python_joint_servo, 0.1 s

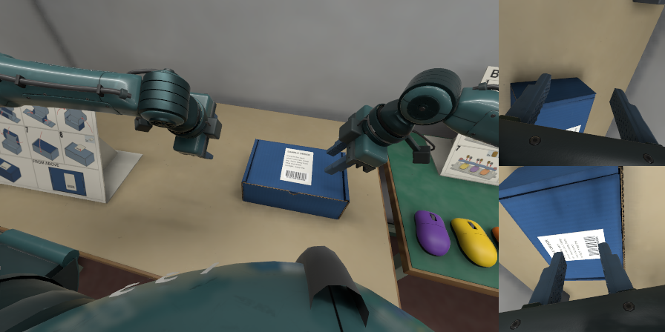R joints 84 39 -85 106 85 -67 -26, 476 -62 161, 18 38 -91, -98 -2 -20, 39. L joints 102 59 -107 132 56 -74 -7, 452 213 176, 57 2 -82, 82 4 57, 70. Torso joints 368. Base. Head 16 48. Camera 105 22 514, 64 18 -74, 28 -96 0
right.servo_j([1.472, 0.683, -1.490, 1.855, 1.483, -1.174, -0.455])
right.gripper.move(0.039)
left.servo_j([1.782, 1.024, -1.866, 2.302, 0.969, -1.289, -0.129])
left.gripper.move(0.070)
torso.move(0.368)
base.move(0.000, 0.000, 0.000)
head.move(0.279, 0.840)

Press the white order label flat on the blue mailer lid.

right.servo_j([1.475, 0.804, -1.455, 1.894, 1.546, -1.202, -0.553])
right.gripper.move(0.058)
left.servo_j([1.781, 1.023, -1.866, 2.302, 0.968, -1.290, -0.128])
